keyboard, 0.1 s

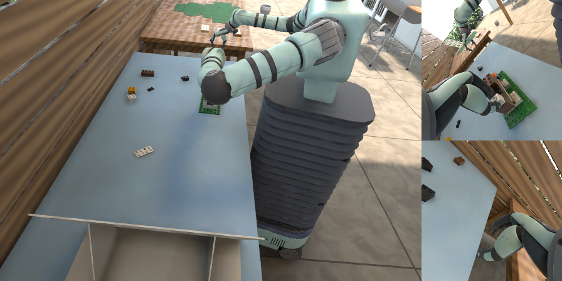R 95 616 1554, 0 100 0, -96 0 27, 42, tips 13 12 105, 18 66 106, 4 67 105. L 62 595 1040, 0 100 0, -4 0 -100, 10, tips 10 -28 104, 14 -50 105, 3 -51 105. Base. Camera 1448, 6 65 76, 100 -9 0

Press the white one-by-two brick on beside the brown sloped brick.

L> f1 x10 thumb 1 -2 -2 index 0 1 -1 middle 0 1 0
